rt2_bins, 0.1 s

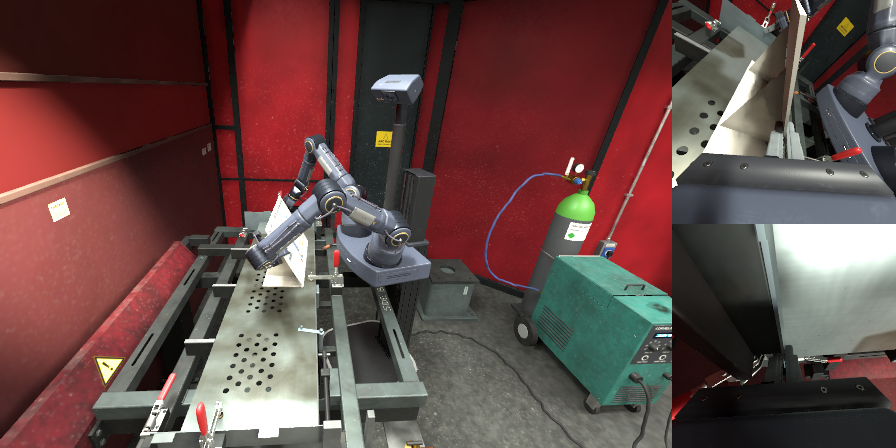R 357 -615 121, 53 -14 -84, 26 97 0, 4. L 470 42 220, -48 -77 -41, -83 26 49, 3. Base. Camera 646 1117 836, -32 -86 -41, -94 33 5

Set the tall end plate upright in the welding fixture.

0 129 128 128 128 128 128 213 128 128 128 128 128 128 254 128 128 128
